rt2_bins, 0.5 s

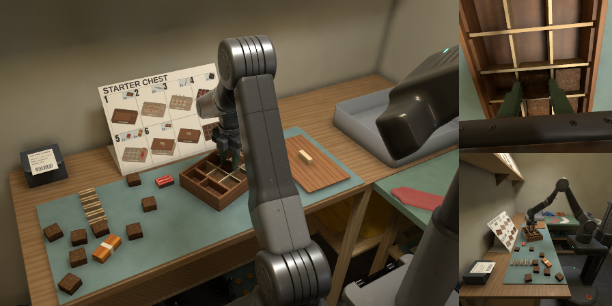R 596 -155 910, 0 0 -100, -94 -34 0, 39. Base. Camera -312 363 1741, 69 -40 -60, -48 -88 2

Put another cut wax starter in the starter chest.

0 128 128 124 128 129 128 111 128 128 128
